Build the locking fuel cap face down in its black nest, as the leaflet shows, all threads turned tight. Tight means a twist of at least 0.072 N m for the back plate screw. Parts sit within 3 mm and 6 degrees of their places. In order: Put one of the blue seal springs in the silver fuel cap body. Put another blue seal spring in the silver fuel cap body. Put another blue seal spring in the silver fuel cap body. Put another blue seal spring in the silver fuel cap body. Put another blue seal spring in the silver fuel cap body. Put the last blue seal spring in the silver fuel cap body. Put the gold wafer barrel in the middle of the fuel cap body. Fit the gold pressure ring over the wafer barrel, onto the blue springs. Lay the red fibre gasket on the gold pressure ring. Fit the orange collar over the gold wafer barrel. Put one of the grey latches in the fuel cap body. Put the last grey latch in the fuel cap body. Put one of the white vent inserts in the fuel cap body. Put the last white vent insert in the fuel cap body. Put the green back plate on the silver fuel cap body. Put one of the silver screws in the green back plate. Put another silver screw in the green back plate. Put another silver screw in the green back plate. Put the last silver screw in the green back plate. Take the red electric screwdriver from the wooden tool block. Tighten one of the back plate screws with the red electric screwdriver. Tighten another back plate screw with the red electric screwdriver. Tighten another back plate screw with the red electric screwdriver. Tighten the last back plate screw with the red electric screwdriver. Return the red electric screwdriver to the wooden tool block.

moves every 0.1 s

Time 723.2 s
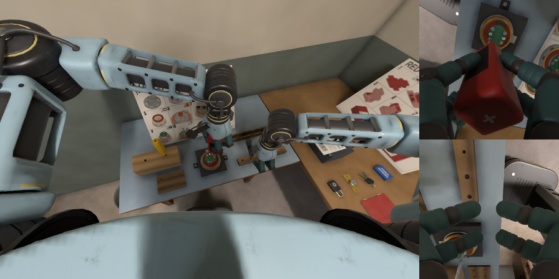C560 R549626304500600500527500404013t519485609i519514609m481515609r481486609e619551279 L509600308499600499447500585018t519517628i519483629m481481629r481520628e435531305 E500560

Li508522490m508527487r508471485
Li508522490m508527487r508471485
L498505499i508522490m508527487r508471485
L499506499i508522490m508527487r508471485
Li508522490m508527487r508471485
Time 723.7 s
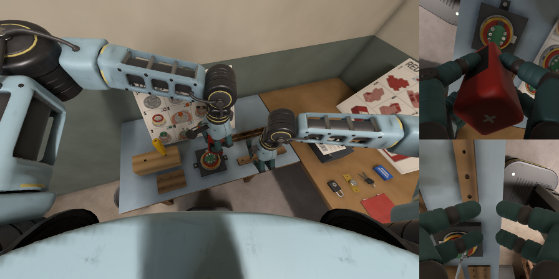C560 R549625304500600500527500404013t519485609i519514609m481515609r481486609e619551279 L509600308499600499447500585018t519517628i519483629m481481629r481520628e435531305 E500560

Li508522490m508527487r508471485
Li508522490m508527487r508471485
L498506499i508522490m508527487r508471485
Li508522490m508527487r508471485
Li508522490m508527487r508471485
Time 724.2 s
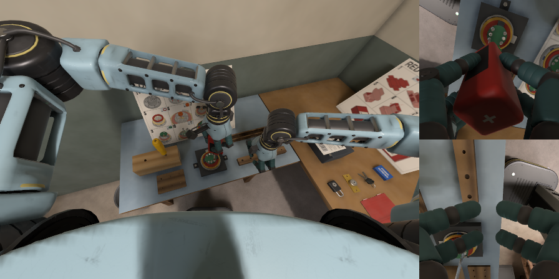C560 R549625304500600500527500404013t519485609i519514609m481515609r481486609e619551279 L509601308499600499447500585018t519517628i519483629m481481629r481520628e435531305 E500560

Li508522490m508527487r508471485
Li508522490m508527487r508471485
Li508522490m508527487r508471485
Li508522490m508527487r508471485
Li508522490m508527487r508471485
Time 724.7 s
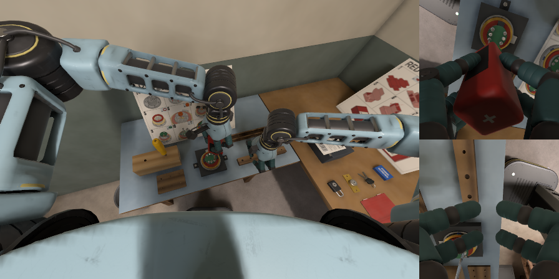C560 R549625304500600500527500404013t519485609i519514609m481515609r481486609e619551279 L509601308499600499447500585018t519517628i519483629m481481629r481520628e435531305 E500560

Li508522490m508527487r508471485
Li508522490m508527487r508471485
Li508522490m508527487r508471485
Li508522490m508527487r508471485
Li508522490m508527487r508471485
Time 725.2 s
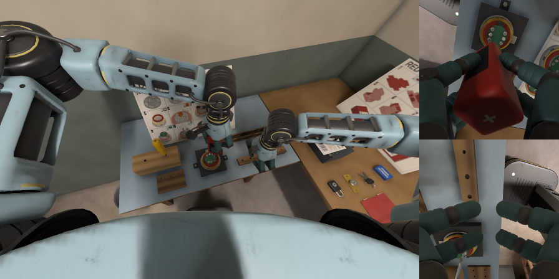C560 R549625304500600500527500404013t519485609i519514609m481515609r481486609e619551279 L509601308499600499447500585018t519517628i519483629m481481629r481520628e435532305 E500560

Li508522489m508527486r508471485
Li508522489m508527486r508471485
Li508522489m508527486r508471485
L499503499500500500500i508522490m508526487r508471485
Li508522490m508526487r508471485
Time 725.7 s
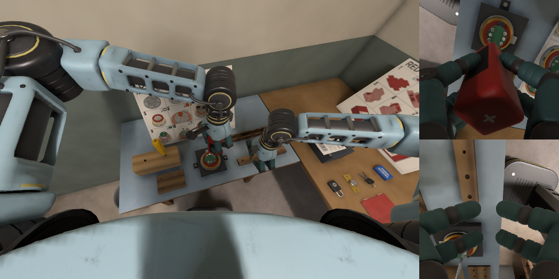C560 R549625304500600500527500404013t519485609i519514609m481515609r481486609e619551279 L509601308499600499447500585018t519517628i519483629m481481628r481520628e435532305 E500560

Li508522490m508526487r508471485
Li508522490m508526487r508471485
Li508522490m508526487r508471485
Li508522490m508526487r508471485
Li508522489m508526487r508471485
